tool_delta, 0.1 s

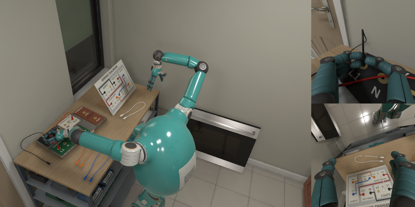R 70 1057 1475, 0 100 0, -61 0 -79, 126, tips 0 -75 146, 12 74 147, -12 74 147. L -673 1324 1150, -97 23 -12, -11 5 99, 5, tips 0 12 130, 12 -9 130, -12 -11 131. Base. Camera 1386, 4 64 76, 100 -7 0

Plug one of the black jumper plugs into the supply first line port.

R499500500500500500500 L485499499500498501495t500481485i500514491m500516490 B500500500
